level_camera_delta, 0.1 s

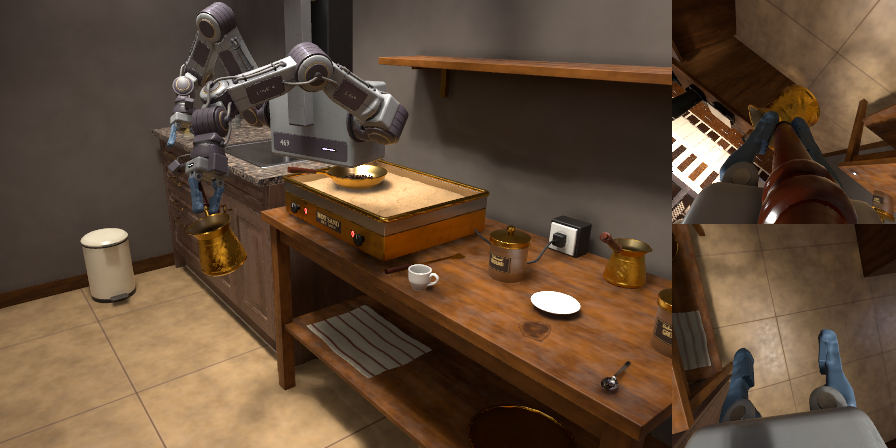R -443 316 1535, 6 85 -53, -77 -30 -56, 72. L -254 320 967, 0 81 -59, 68 43 59, 12. Base. Camera 658, 0 35 94, 100 1 0

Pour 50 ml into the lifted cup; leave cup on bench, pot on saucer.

R501500500500500500500 L501499500499500500488 B491499576
